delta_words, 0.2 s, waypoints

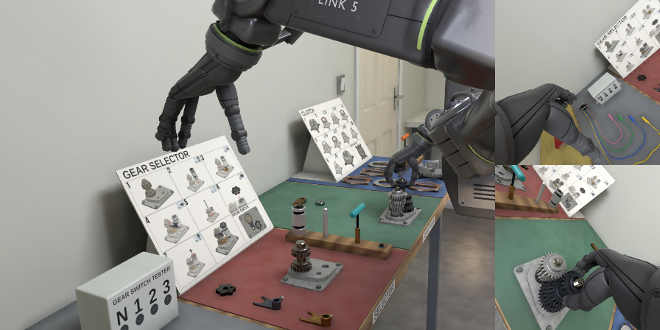R 429 415 1346, 0 100 1, -98 0 20, 41, tips 12 13 104, 20 66 105, 5 67 105, -9 36 47, -19 35 43. L -54 118 589, 0 100 0, 85 0 -53, 81, tips 13 10 103, 18 -89 104, 3 -90 105, -11 -90 102, -24 -88 86. Base. Camera 514, -1 24 97, 100 6 0

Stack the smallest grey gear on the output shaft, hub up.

R down 15 tipaway 0 close 15t501520496i499491499m500490497r500499501l500500500 B500500500
